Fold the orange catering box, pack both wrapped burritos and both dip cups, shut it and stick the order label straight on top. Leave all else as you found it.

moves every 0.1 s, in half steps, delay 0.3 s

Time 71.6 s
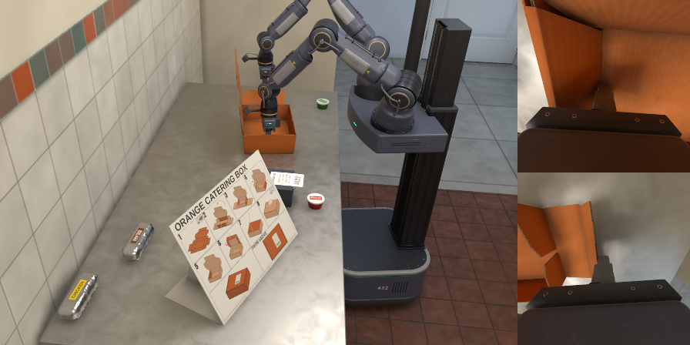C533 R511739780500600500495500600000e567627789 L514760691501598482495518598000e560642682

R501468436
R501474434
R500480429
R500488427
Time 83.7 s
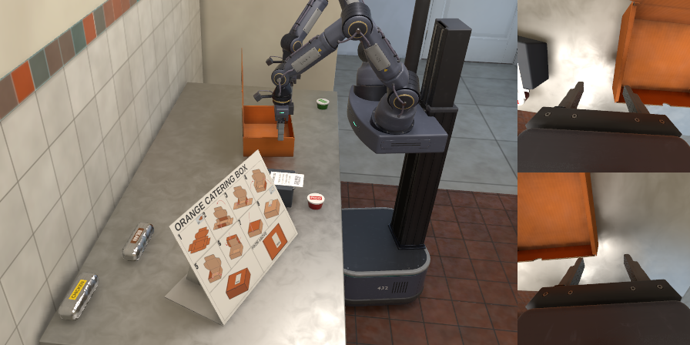C533 R539732751500600500498500600074e581613780 L525731664500600500499500600074e580619648

R585510570 L539504407
R583518568 L539506407
R581528568 L539506405
R576544563 L539506407
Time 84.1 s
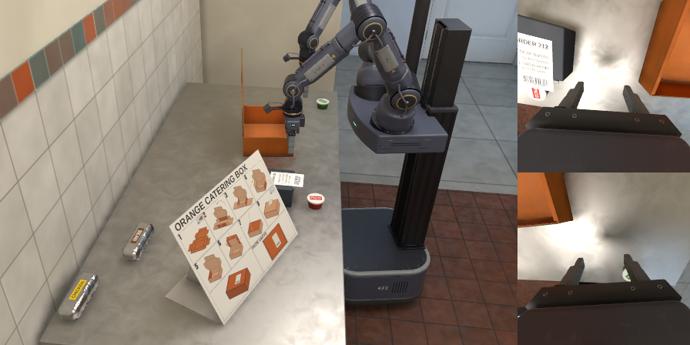C533 R557733766500600499498501600074e593609788 L533732644500600500499500600074e588617638

R567554556 L539508407498500500500
R542538532 L539518408
L538528412
R502498500 L536542418
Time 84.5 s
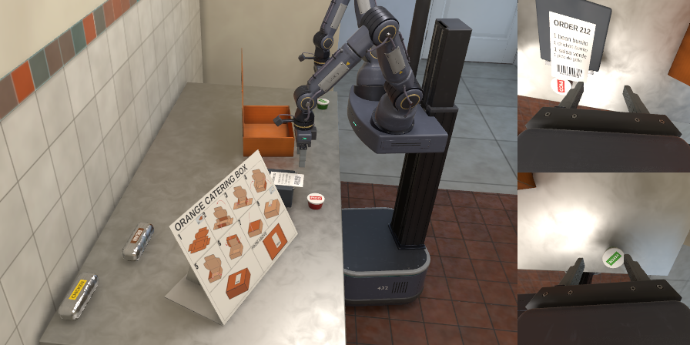C533 R574740780500600499498501600074e600608793 L542734624500600500499500600074e594617630

L532550428
L520534458
L506510487
hold
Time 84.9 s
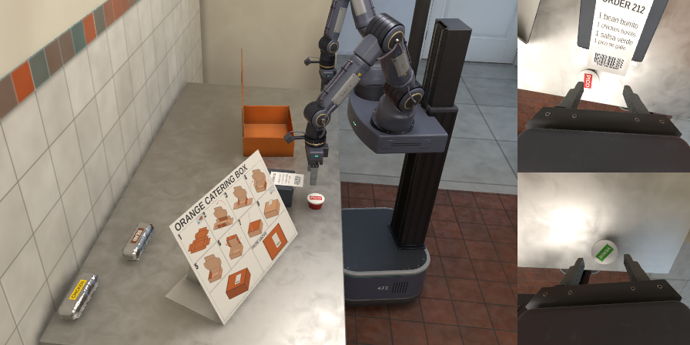C533 R579745784500600500498500600074e595610793 L550740604500600500499500600074e596620622

hold
hold
hold
L502498502
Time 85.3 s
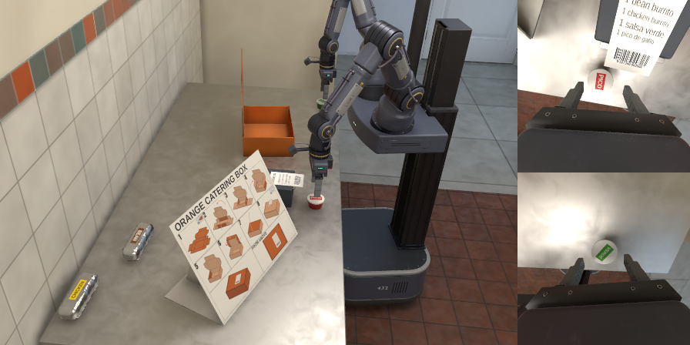C533 R579744784500600500498500600074e595610793 L552744599500600500499500600074e595623619

L501496504
hold
hold
hold
R502524502500502500500 L503522490
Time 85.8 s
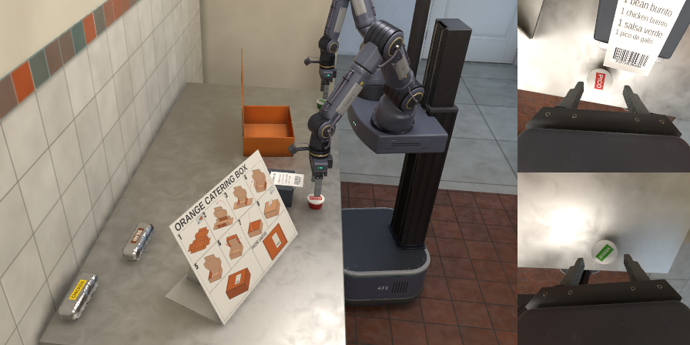C533 R579744784500600500498500600074e595610793 L552744599500600500499500600074e595623619

R500548502 L506546483
R498556500 L504558486
R502552500 L503554494
R504540503500500500500e418550438 L504542501
R502530502 L504532503
